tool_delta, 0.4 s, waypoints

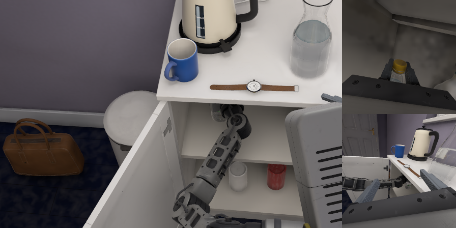R 227 1076 758, -80 14 58, 52 -33 79, 110. L 3 1291 1103, -25 1 97, 97 -1 25, 30. Camera 1503, -9 80 60, 99 11 0

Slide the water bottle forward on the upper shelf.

R500500500500500500500 L500496420500501500470
